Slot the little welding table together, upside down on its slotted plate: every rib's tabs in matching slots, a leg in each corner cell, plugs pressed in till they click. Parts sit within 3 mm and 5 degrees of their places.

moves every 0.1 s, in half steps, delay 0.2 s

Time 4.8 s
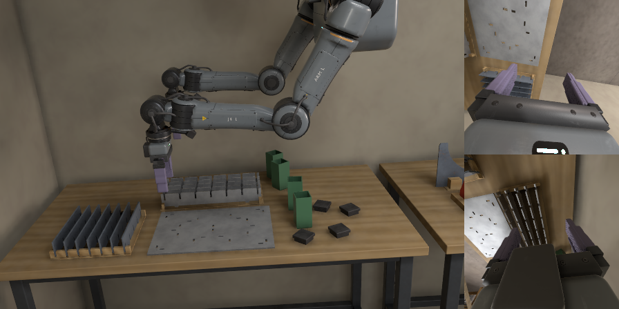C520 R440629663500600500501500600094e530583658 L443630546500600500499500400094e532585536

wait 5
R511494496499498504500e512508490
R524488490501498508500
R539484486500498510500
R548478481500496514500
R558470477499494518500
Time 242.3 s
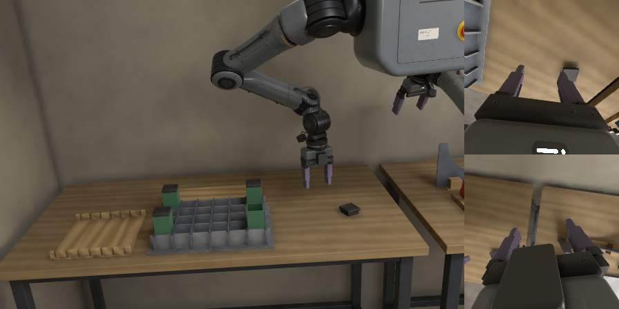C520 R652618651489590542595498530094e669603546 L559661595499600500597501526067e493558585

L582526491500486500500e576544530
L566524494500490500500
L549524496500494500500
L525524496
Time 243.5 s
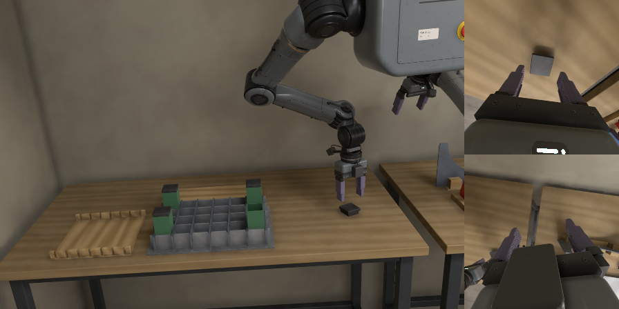C520 R652618651489590542595498530094e668603546 L586674593500600500592500539067e517575594

L498540502
L500532500
L500520500
L500510500
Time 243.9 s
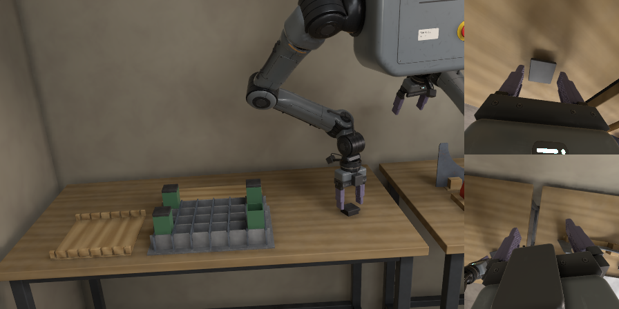C520 R652618651489590542595498530094e668603546 L586682593500600500592500540067e518577592

L500504500
L500502498500498500500
hold
L500500500
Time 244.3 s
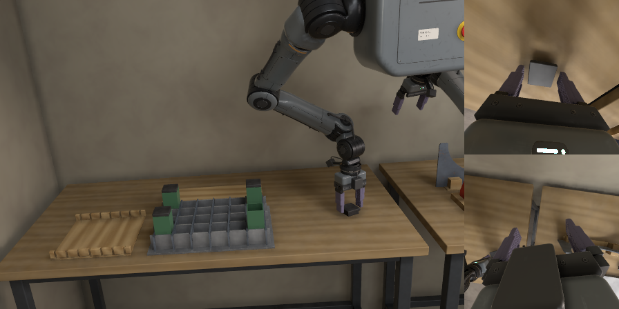C520 R652618651489590542595498530094e668603546 L586684593500600500592500540067e519578592

hold
L500500500500500500460
L500500500500500500460
L500500500500500500460
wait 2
L500500500500500500460
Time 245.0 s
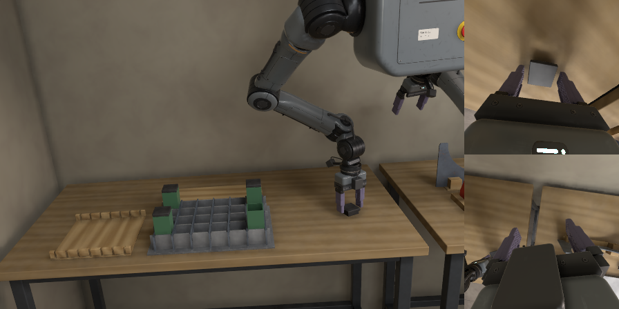C520 R652618651489590542595498530094e668603546 L586684593500600500591500541062e519578591

L500500500500500500490
L500500500500500500490
L500500500500500500490
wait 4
L500486500
L496470499500502500500
L479462493500504500500
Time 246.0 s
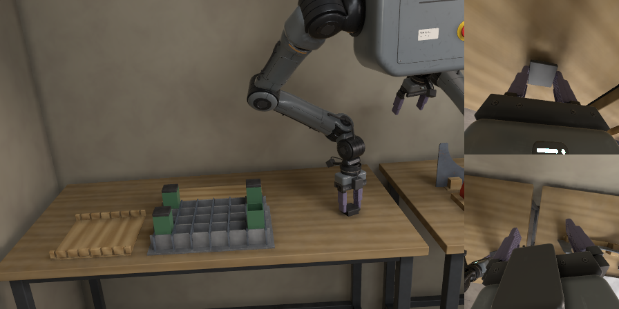C520 R652618651489590542595498530094e668603546 L586684593500600500591500541049e519578591

L458460483500506500500
L433460473500510500500
L418462467500512500500e421452475
L409464463500514500500
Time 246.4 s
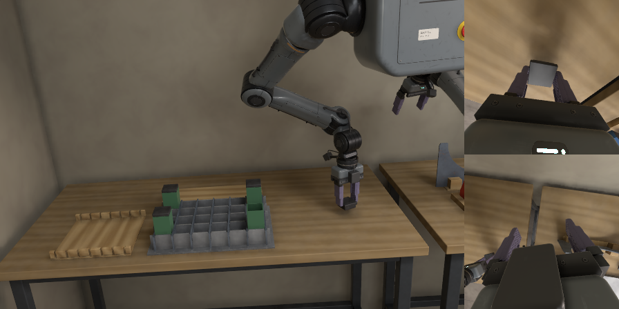C520 R652618651489590542595498530094e668603546 L581677591500600500592500538049e512574591

L407464461500516500500
L405462459500514500500
L405462461500514500500
L405462461500516500500
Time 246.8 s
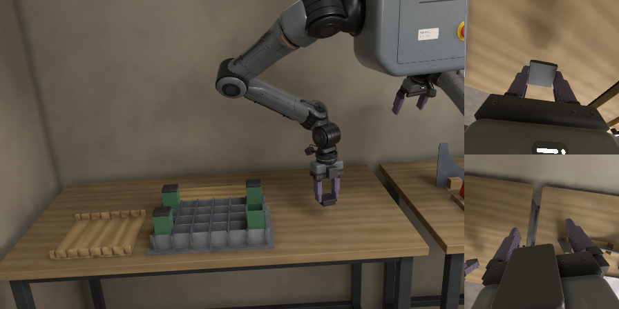C520 R652618651489590542595498530094e668603546 L562668583500600500596500528049e494563582

L405462461500516500500
L405462461500514500500
L405462461500514500500
L403462460500516500500
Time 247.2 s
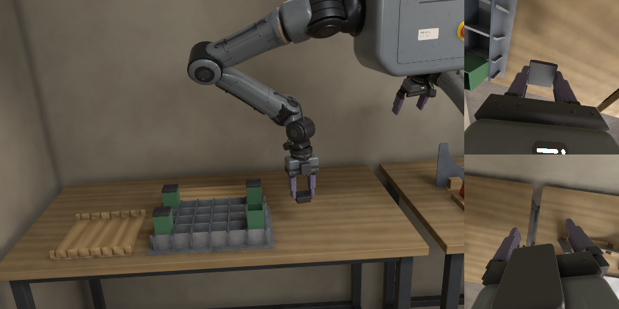C520 R652618651489590542595498530094e668603546 L541659574500600501599500517049e477547563

L405466461500516500500
L411472464500514500500
L420480469500512502500
L437498474500510502500
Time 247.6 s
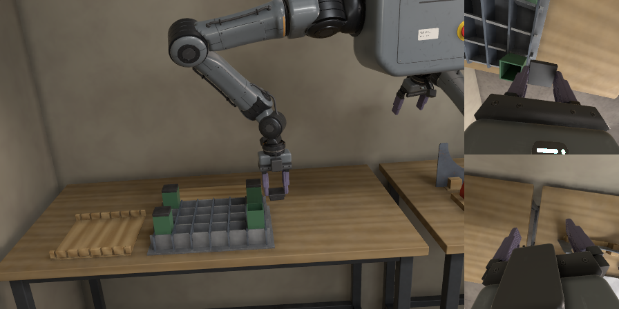C520 R651618651489590542595498530094e668603546 L520651564500600500600500506049e470530536

L458514483500506500500
L479520493
L492518497
L500512500
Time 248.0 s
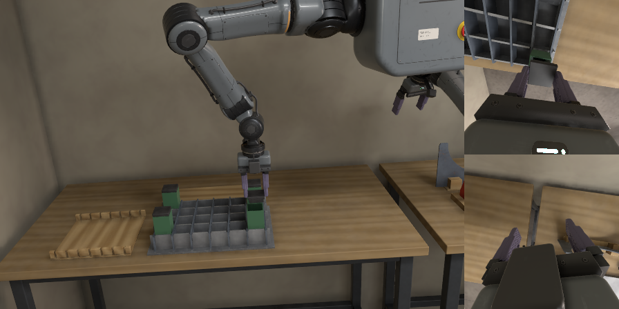C520 R652618651489590542595498530094e668603546 L506650559500600500600500498049e471522523

L502506500
hold
hold
hold
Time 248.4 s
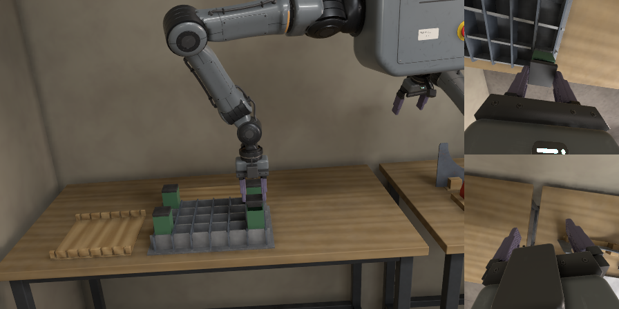C520 R652618651489590542595498530094e668603546 L505653558500600500600500498049e471523525

L500508498
L501514494
L501514496
L500512498
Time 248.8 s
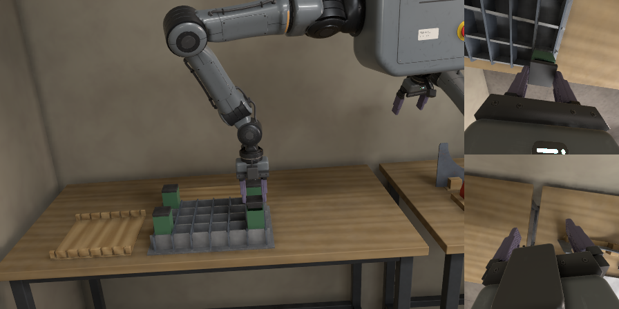C520 R652618651489590542595498530094e668603546 L505654558500600500600500498049e471524526

L500512500
L500514498
L500516498
L500518498
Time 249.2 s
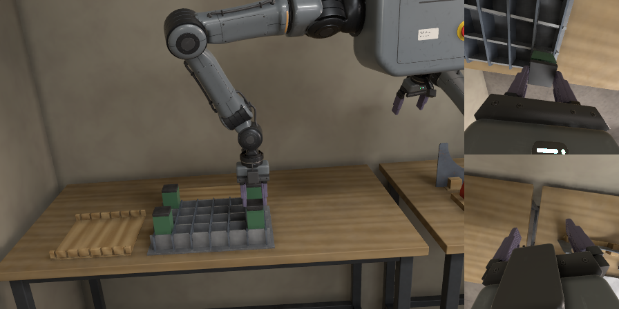C520 R652618651489590542595498530094e668603546 L505657558500600501600500498049e470525528

L500520498
L500524498
L501524496
hold
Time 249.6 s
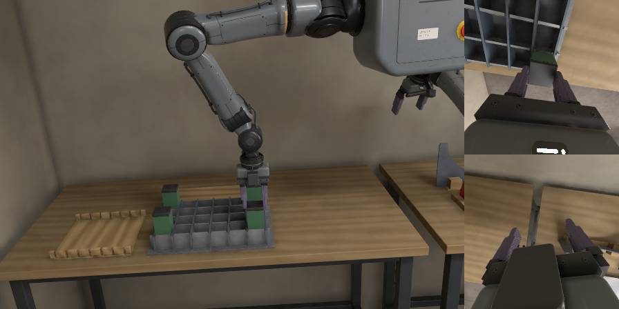C520 R651618651489590542595498530094e668603546 L505658558500600500600500498049e470527530

L501514496
L501504496
L501498496
L500494498
L500496498
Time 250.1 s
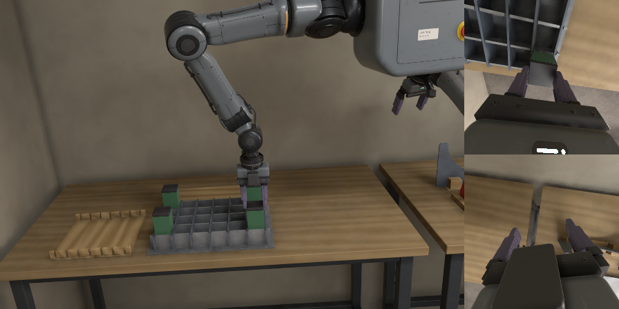C520 R652618651489590542595498530094e668604546 L505658558500600501600500498049e470527529

L500502500
L500504500
L500506500
hold
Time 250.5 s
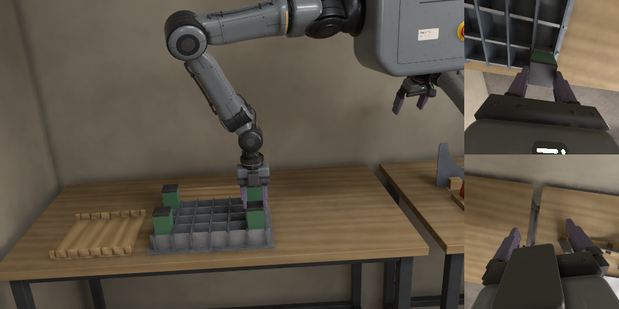C520 R652618651489590542595498530094e668603546 L506658558500600501600500498049e470526529

hold
L502500500
hold
hold
hold
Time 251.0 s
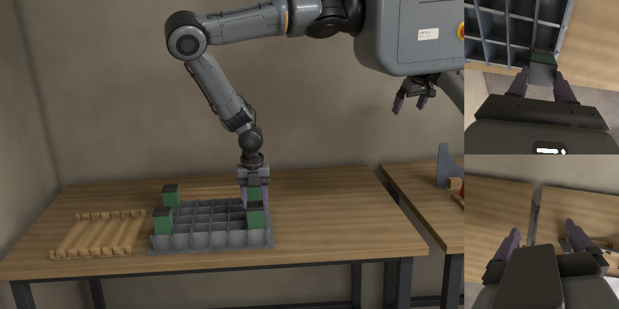C520 R652618651489590542595498530094e668603546 L506658558500600500600500498049e470527529

L500500500500500500530
hold
hold
hold
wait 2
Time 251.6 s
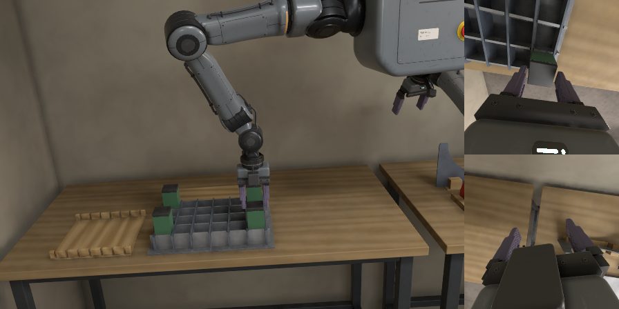C520 R652618651489590542595498530094e668603546 L506658558500600500600500498065e470527529

L500496500
L500488500
L500474500
L500454498
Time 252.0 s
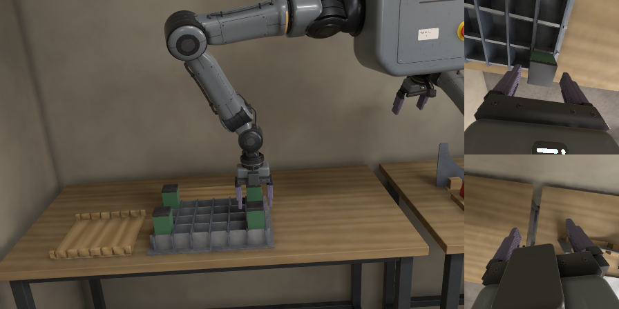C520 R652618651489590542595498530094e668603546 L506658558500600500600500498079e470526529

L507442497
L519434497
L531436497
L535446493
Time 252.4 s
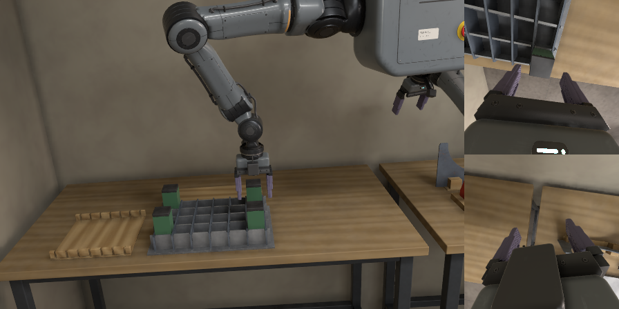C520 R652618651489590542595498530094e668603546 L506649557500600501600500498079e471521522

L533460493
L525472496
L517482497
hold
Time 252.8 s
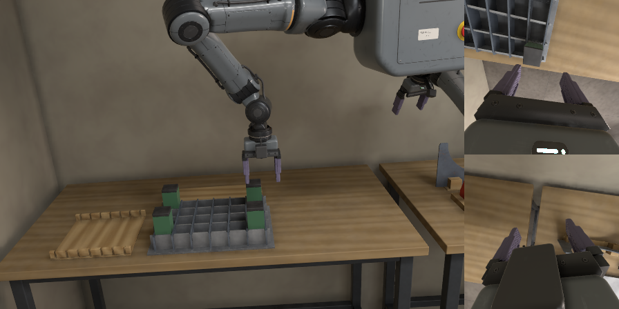C520 R652618651489590542595498530094e668603546 L513636556500600501600500498079e473516516

hold
hold
hold
hold
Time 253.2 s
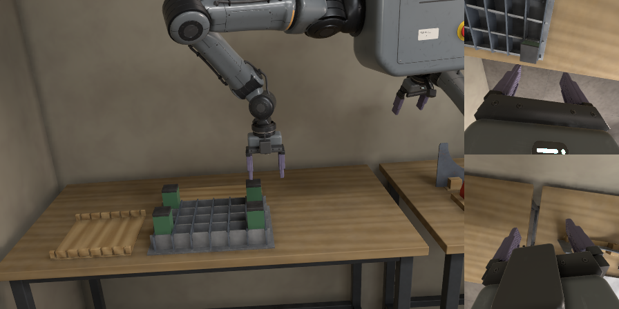C520 R652618651489590542595498530094e668603546 L515634556500600500600500498079e473515515

hold
hold
hold
hold
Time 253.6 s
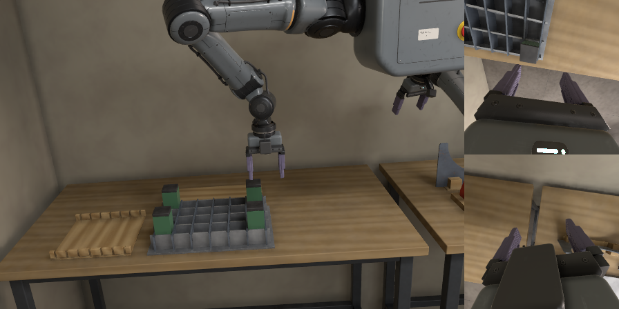C520 R652618651489590542595498530094e668603546 L515634556500600500600500498079e473515515

hold
hold
hold
hold
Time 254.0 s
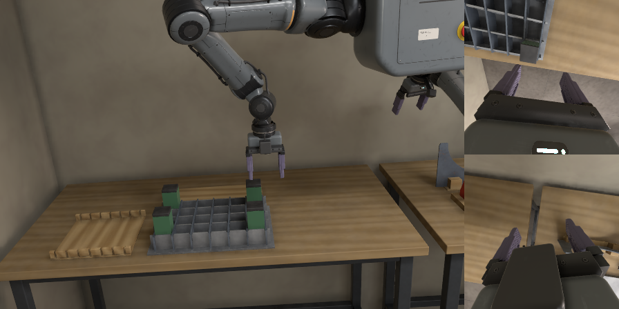C520 R652618651489590542595498530094e668603546 L515634556500600500600500498079e473515515

done
